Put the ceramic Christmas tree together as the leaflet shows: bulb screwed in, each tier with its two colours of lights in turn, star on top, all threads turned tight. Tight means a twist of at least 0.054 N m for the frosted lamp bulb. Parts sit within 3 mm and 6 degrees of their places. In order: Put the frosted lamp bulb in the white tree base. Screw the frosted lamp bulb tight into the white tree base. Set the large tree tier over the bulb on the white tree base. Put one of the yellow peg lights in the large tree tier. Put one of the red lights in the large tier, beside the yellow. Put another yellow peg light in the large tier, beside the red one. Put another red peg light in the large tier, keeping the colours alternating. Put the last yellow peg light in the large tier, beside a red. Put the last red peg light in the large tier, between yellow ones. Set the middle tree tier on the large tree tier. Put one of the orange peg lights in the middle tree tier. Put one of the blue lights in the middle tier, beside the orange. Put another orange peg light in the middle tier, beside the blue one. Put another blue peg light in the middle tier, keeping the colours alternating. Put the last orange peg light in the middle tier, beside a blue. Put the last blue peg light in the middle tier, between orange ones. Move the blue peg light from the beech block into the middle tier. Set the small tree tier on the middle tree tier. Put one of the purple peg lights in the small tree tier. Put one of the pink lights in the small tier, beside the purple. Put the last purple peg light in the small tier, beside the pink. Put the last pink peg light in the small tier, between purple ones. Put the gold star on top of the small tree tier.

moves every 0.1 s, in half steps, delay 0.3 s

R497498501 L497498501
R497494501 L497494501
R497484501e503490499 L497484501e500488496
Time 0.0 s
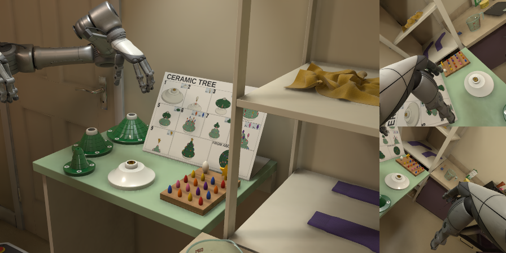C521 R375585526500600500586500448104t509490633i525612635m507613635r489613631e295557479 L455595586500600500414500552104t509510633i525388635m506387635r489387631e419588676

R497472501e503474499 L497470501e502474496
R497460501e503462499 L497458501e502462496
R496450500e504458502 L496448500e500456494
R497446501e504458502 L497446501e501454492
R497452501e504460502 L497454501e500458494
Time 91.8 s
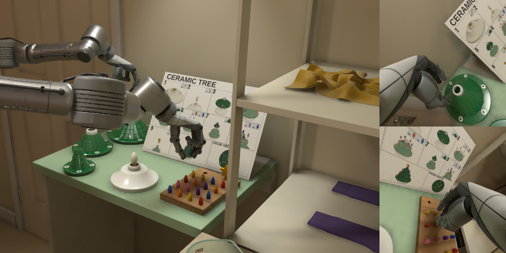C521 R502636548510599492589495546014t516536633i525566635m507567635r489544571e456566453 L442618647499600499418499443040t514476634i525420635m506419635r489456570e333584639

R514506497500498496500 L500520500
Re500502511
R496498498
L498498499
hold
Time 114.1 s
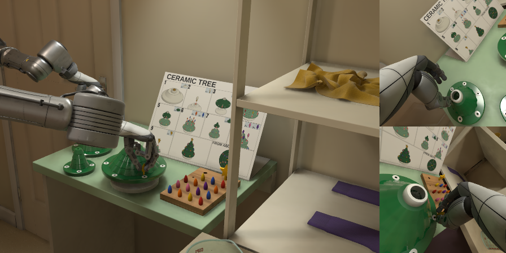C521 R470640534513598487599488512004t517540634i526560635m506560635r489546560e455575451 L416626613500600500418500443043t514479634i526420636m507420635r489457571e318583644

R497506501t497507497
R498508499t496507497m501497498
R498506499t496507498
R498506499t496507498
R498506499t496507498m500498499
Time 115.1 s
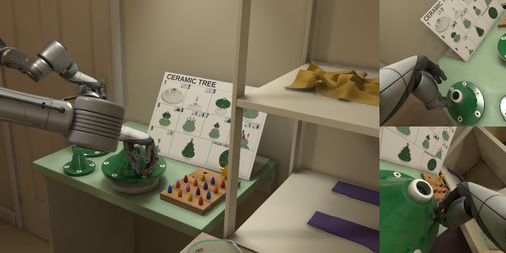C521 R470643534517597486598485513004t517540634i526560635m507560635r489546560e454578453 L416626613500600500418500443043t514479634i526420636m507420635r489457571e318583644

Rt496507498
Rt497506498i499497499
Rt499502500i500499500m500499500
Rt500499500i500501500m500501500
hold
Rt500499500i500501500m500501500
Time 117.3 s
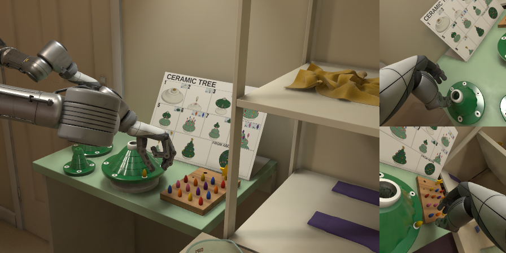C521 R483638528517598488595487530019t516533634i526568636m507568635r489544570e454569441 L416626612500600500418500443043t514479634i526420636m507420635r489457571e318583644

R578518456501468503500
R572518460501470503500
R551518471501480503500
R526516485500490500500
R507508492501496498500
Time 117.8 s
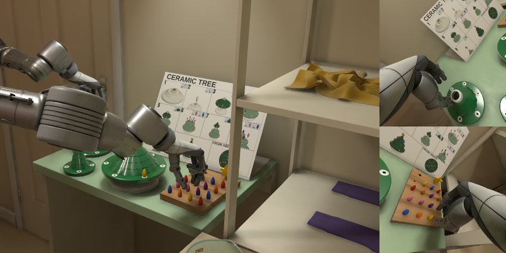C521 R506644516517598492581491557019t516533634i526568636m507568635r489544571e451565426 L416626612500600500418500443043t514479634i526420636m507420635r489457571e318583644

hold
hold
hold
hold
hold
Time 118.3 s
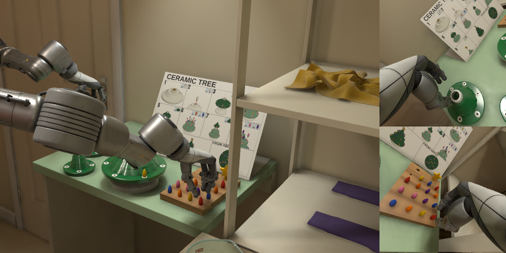C521 R511647513517598494577491563019t516533634i526568636m507568635r489544571e450565423 L416626612500600500418500443043t514479634i526420636m507420635r489457571e318583644

R497498503
R497500503e506498513
hold
hold
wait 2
Re499510502
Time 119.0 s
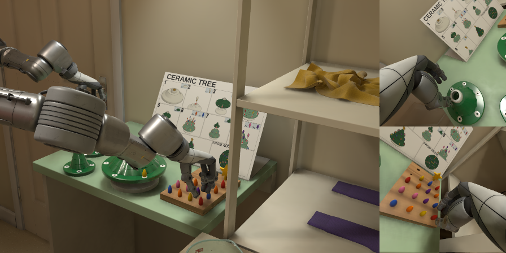C521 R511647513517598493577491563019t516533634i526568636m507568635r489544571e450565424 L416626612500600500418500443043t514479634i526420636m507420635r489457571e318583644

Re498530499
Re494542493
Re492550493
Re491550494
Re492550499
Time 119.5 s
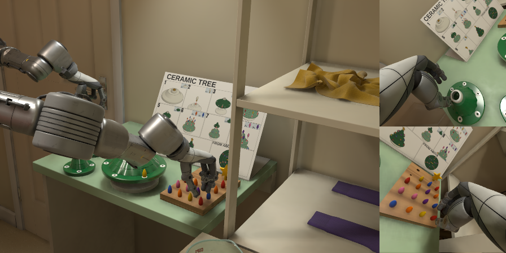C521 R511647513517598494577491563019t516533634i526568636m507568635r489544571e449567423 L416626612500600500418500443043t514479634i526420636m507420635r489457571e318583644

hold
Re500516506
hold
hold
hold
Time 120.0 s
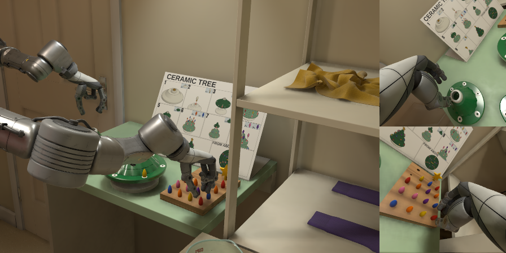C521 R511647513516598494577491563019t516533634i526568636m507568635r489544571e447578421 L416626612500600500418500443043t514479634i526420636m507420635r489457571e318583644

R499510502
R501524503500498500500
R500530500
R497528501
R496516498
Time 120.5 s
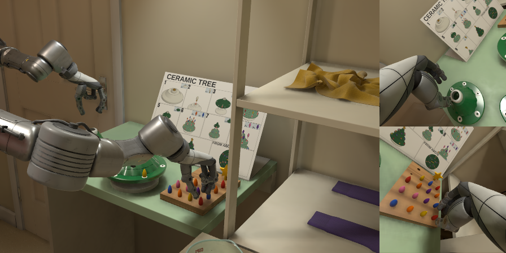C521 R511648513517598494577491563019t516533634i526568636m507568635r489544571e447580421 L416626612500600500418500443043t514479634i526420636m507420635r489457571e318583644

hold
hold
Rt500502500i500497500m500499500
Rt501505500i500494500m500495500
Ri500494500
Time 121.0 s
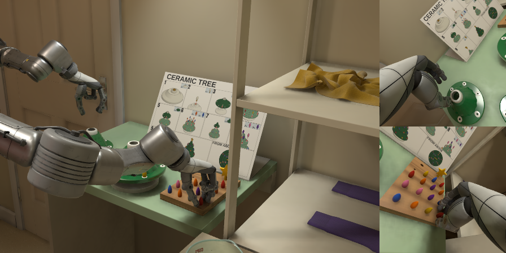C521 R511654513517598494577491564019t516533634i526568636m507568635r489544571e446583422 L416626612500600500418500443043t514479634i526420636m507420635r489457571e318583644

Rt501505500i500494500m500495500
Rt501504500i500494500m500495500
Rt500499500i499493499m500495500
Rt500499500i499499499m500495500
Rt500502499i499498499m500497500
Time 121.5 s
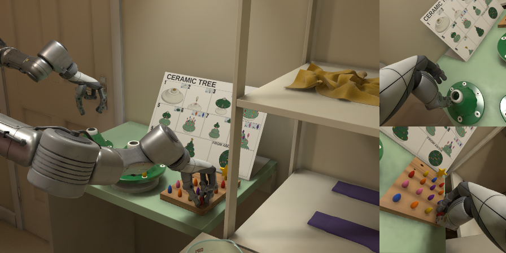C521 R511654513517598494577491564008t516538634i526561636m507562635r489544571e446583422 L416626612500600500418500443043t514479634i526420636m507420635r489457571e318583644

Rt501509498i499496499m499500499r500500499
R497498501t501511498i499495499m499500499r500500497
Rt501510498m500499499
Rt501508498i499494498m500498499r500500497
Rt500507498m500497499r500500497
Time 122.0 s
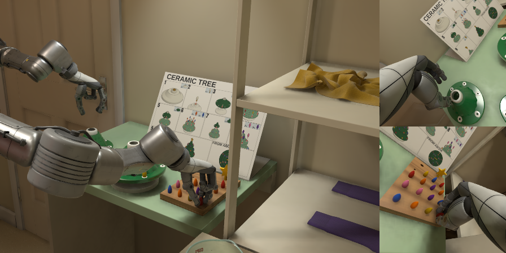C521 R511654513517598494577491564005t516538635i526559636m507559635r489544571e446583422 L416626612500600500418500443043t514479634i526420636m507420635r489457571e318583644

Rt500507498r500500497
hold
R498496499t500507498r500501497
R498492499t500507497
R498484499t500507497r500501498
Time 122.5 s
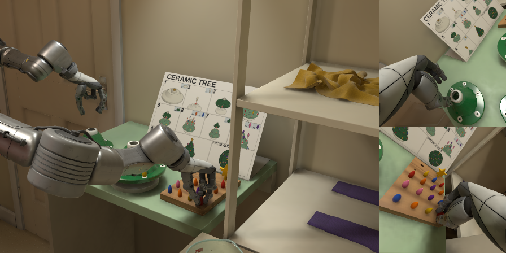C521 R511654513517598494577491564004t517539635i526558636m507559635r489544566e446583422 L416626612500600500418500443043t514479634i526420636m507420635r489457571e318583644

R498470499t500507498r500501499
R495460502t500507498
R486454514498496499500t500507498
R475456529500490500500t500507498
R460466551500482500500t500507498
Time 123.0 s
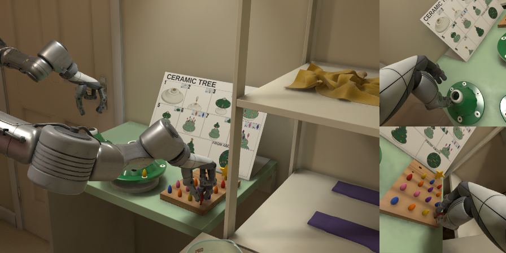C521 R512650513517598494577491564004t517539634i526558636m507559635r489545563e447581421 L416626612500600500418500443043t514479634i526420636m507420635r489457571e318583644

R447480567499476502500t500507498
R439486577499472502500t500507498e515496538
R439486577500472500500t500507498e515498543
R440486575500472500500t500508498e512504544
R440486575500472500500t500507498e513502548
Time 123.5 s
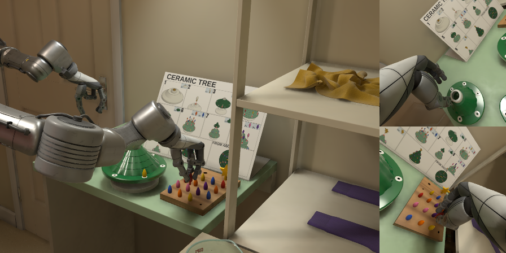C521 R502641526517598496566492575004t517539634i526558636m507559635r489546562e449578424 L416626612500600500418500443043t514479634i526420636m507420635r489457571e318583644

R440486573500474500500t499507498e513500548
R445490566502476501500t499507498e511502548
R462500545502482501500t499507498
R479506524t499508498
R491506507500498500500t499507498
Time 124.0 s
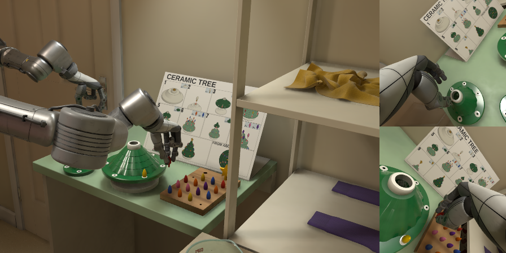C521 R486638547518598500544492589004t517539634i526558636m507559635r489546562e452577436 L416626612500600500418500443043t514479634i526420636m507420635r489457571e318583644

R496502500500498500500t499507498
Rt499507498
Rt499507498
Rt499507498
R498500499504500502500t499507498
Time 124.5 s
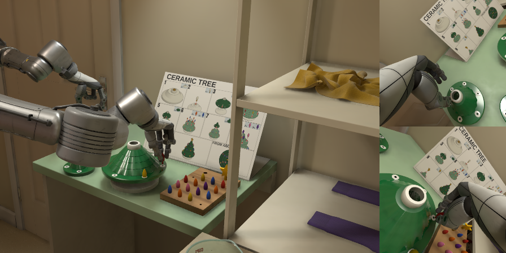C521 R482639552518598501539492592004t517539634i526558636m507559635r489546562e453578440 L416626612500600500418500443043t514479634i526420636m507420635r489457571e318583644

R500502500506500502500t499507498
R500504500t499507498
R497504501t499507498
R496506500t499507498
R498506499t499507498
R498506499t499507498
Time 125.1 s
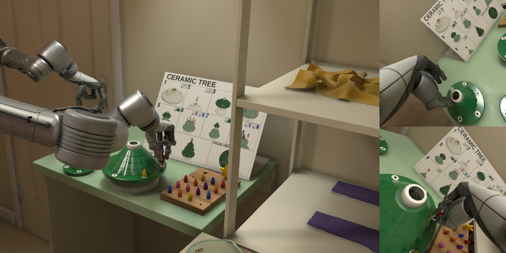C521 R482640552517599504539490592004t517539634i526558636m507559635r489546562e452579440 L416626612500600500418500443043t514479634i526420636m507420635r489457571e318583644

R496508498t499507498
R496508498t499507498
R498506499t498507498
Rt498507498
Rt498507498
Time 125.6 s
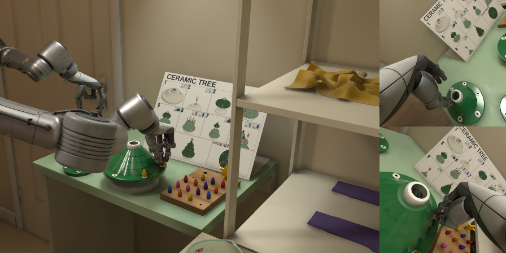C521 R482643552517598504539490592004t517539634i526558636m507559635r489546562e452581440 L416626612500600500418500443043t514479634i526420636m507420635r489457571e318583644

Rt498507498
Rt498507498
Rt498507498
Rt498507498
R499498497t498507498
Rt498507498
Rt498507498
Rt498507498
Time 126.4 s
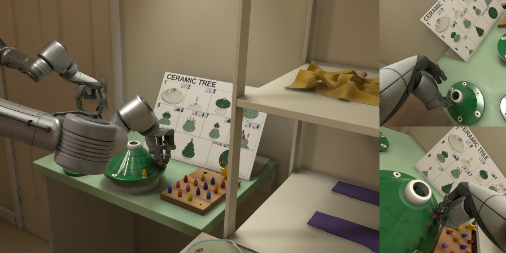C521 R482644552517598504539490592004t517539634i526558636m507559635r489546562e452582440 L416626612500600500418500443043t514479634i526420636m507420635r489457571e318583644

Rt498507498
Rt498507498
Rt499503499i499497499m500499499
Rt500499500i500499500m500499500
Ri500501500m500501500
Ri500501500
Rt500499500i500502500m500502500
Rm500502500
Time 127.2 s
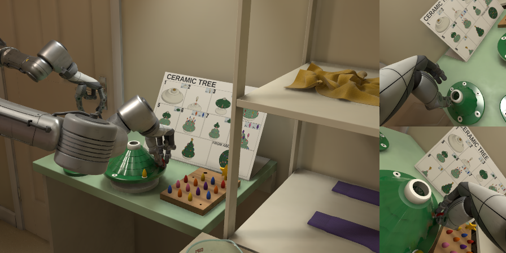C521 R482644552517598504539490592005t516538635i527558636m507559635r489546562e452582440 L416626612500600500418500443043t514479634i526420636m507420635r489457571e318583644

Rt499496500i500504500m500505500
Rt500497500m500504500
Rt500499500i499505500m500503500r500499504
Rt500502500i499503499r500499506
R498488499i499501499r500498507
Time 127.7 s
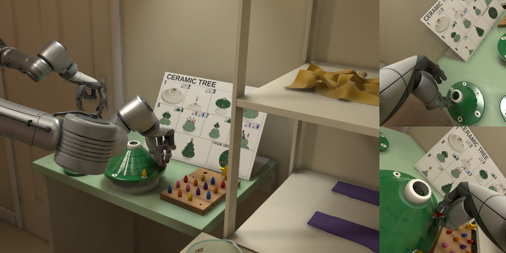C521 R482644552517598504539490592012t516535635i527562636m507563635r489546562e452582440 L416626612500600500418500443043t514479634i526420636m507420635r489457571e318583644

R498468499
R508464497501494498500t500498500i500503500m500503500r500499503
R526478493501484498500
R549496492498474499500
R565510489497468501500m500501500
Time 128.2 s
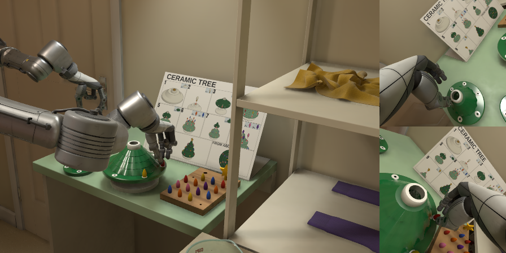C521 R483640552517598504538489592013t516536635i525565635m507565635r489543570e452580439 L416626612500600500418500443043t514479634i526420636m507420635r489457571e318583644

R572514488498464499500
R572514486499464497500
R570512487499466497500
R567512488499466497500
R553514491500468500500
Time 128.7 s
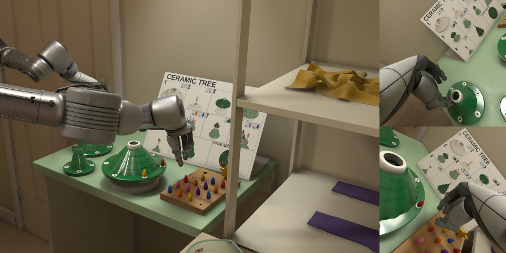C521 R499642549516598507511491599018t516534635i526568635m507568635r489543571e455569443 L416626612500600500418500443043t514479634i526420636m507420635r489457571e318583644

R533516494500478500500
R515514495498488499500
R503504497
hold
R496498498500500500500
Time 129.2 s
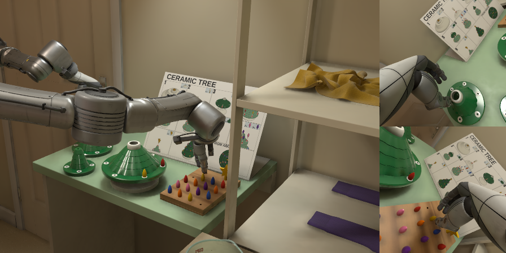C521 R514646547514598512485491598018t516534635i526568635m507568635r489543571e455574455 L416626612500600500418500443043t514479634i526420636m507420635r489457571e318583644

hold
hold
R495512502
R492526503
R493532501
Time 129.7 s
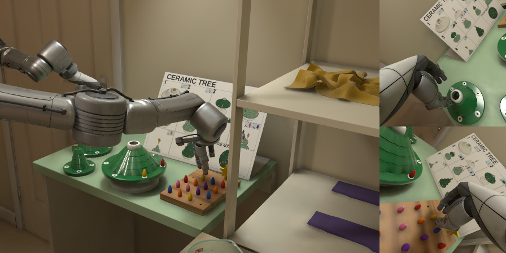C521 R514647547514598511484491598018t516534635i526568635m507568635r489543571e455575457 L416626612500600500418500443043t514479634i526420636m507420635r489457571e318583644

R496530500
R496518498
R496504498
Rt500499500
Rt500502500i500498500m500498500
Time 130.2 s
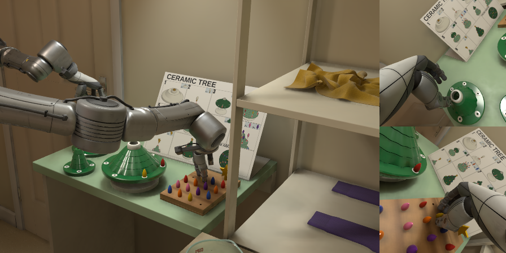C521 R514654548514598511484491598018t516534635i526568635m507568635r489543571e454579459 L416626612500600500418500443043t514479634i526420636m507420635r489457571e318583644

Rt501505500i500495500m500495500
Ri500495500m500495500
Rt501506500i500495500m500495500
Rt501505500i500495500m500495500
Rt501506500i500495500m500495500
Rt500502500i500499500m500495500
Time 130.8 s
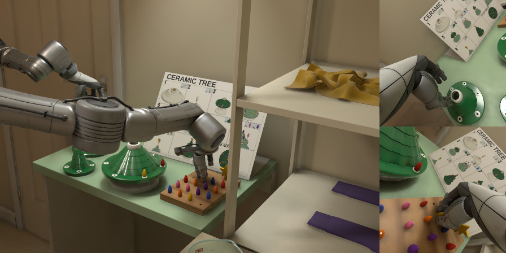C521 R514654548514598511484491598010t516537635i526564635m507563635r489543571e454580459 L416626612500600500418500443043t514479634i526420636m507420635r489457571e318583644

Rt501505498i499498499m500499499
Rt501510497i499496499m500498498r500500498
Rt502513496i499494498m500497497r500500497
Rt501512496m500496498r500500497
Rt501511496m500495498r500500497
Rt501511497r500500497
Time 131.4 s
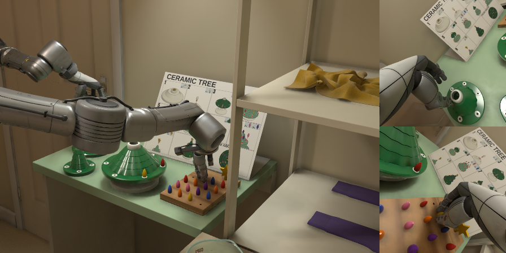C521 R514654548514598511484491598005t517539635i526561636m507560635r489543571e454580459 L416626612500600500418500443043t514479634i526420636m507420635r489457571e318583644

Rt501511497r500500497
hold
Rt501511496m499496498r500501497
R497492501
R497484501
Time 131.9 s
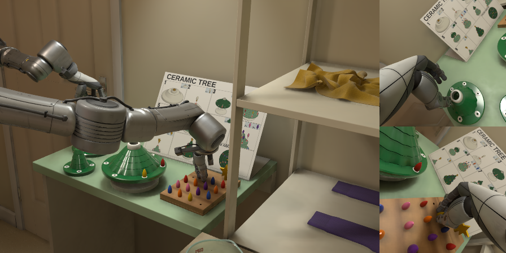C521 R514654548514598511484491598004t517540635i526560636m507559635r489543565e454580459 L416626612500600500418500443043t514479634i526420636m507420635r489457571e318583644

R496470500t501511497r500501498e503480503
R494460500500498500500t501507498i499495498m500498499
R477460510500492500500t500507498r500502499
R454466522500486500500t500507498r500501500
R434472534500478500500t500508498r500500501
